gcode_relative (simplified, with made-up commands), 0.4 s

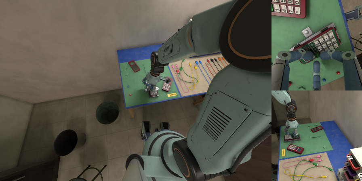R 330 124 37, -10 4 -99, -68 72 10, 18, tips 0 -17 133, 14 9 133, -15 8 133. Base. Camera 35 213 619, 41 2 -91, 5 -100 0

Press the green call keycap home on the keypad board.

G91 G1 X9.0 Y3.7 Z-4.4 A-2.0 B-4.6 C0.0 S18.2
